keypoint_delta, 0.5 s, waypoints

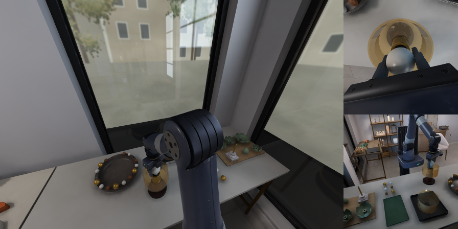R -91 594 404, 1 100 1, 72 -1 70, 54. Base. Camera 775, 0 50 87, 100 0 0

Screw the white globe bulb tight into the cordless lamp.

R501500501497501482502501518 B500499500
